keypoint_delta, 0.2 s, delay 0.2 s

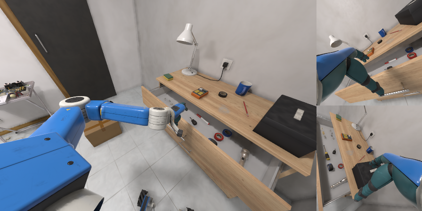R 509 171 178, 0 100 0, 30 0 96, 96, tips 15 -12 123, 21 106 124, 4 106 125. L 120 425 384, 28 92 29, -53 40 -75, 96, tips 15 12 123, 21 -106 124, 4 -106 125. Base. Head 17 41. Camera 1311, 0 66 75, 100 0 0

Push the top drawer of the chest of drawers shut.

R500500500500500500500500500 L485606458528499533538464501t500500500
